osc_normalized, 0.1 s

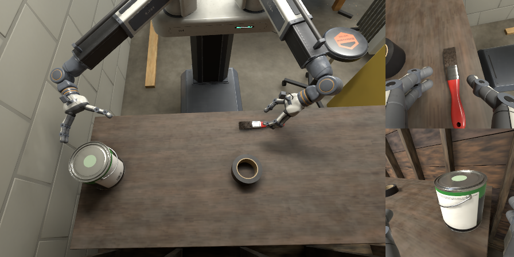R 622 -522 153, 85 47 -22, 46 -88 -8, 126, tips 0 -95 132, 12 94 134, -12 94 133. L 561 183 83, 3 -63 -78, -97 15 -16, 55, tips 0 37 146, 12 -35 146, -12 -35 146. Camera 975 -96 885, -42 -3 -91, 2 100 -5

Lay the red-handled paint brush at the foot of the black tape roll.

[0.037, -0.025, -0.045, 0.027, -0.040, 0.014, -1.00, 0.000, 0.000, 0.000, 0.000, 0.000, 0.000, 0.000, 0.000, 0.000, 0.002, -0.016, -0.034, 0.020, 0.002, -0.008, 0.13, 0.000, 0.000, 0.000, 0.000, 0.000, 0.000, 0.000, 0.000, 0.000]
